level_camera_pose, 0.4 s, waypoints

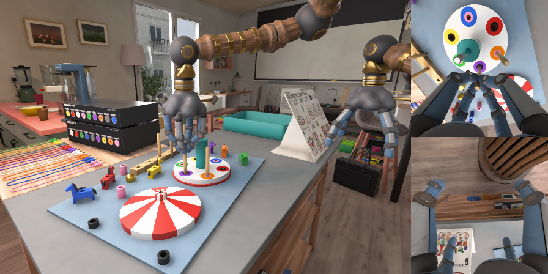R 517 215 682, 0 100 0, -100 0 -3, 195, tips 0 -110 179, 109 0 179, 0 109 179, -109 0 179. L -66 223 649, -3 100 5, 98 4 -20, 4, tips 0 10 178, 15 0 179, -1 -14 179, -9 0 178. Base. Camera 346, 0 28 96, 100 0 0
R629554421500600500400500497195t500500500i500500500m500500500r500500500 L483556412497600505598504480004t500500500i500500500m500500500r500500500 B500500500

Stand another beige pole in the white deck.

L483558412498600505598503480000t500477484i464500474m502536473r528497480
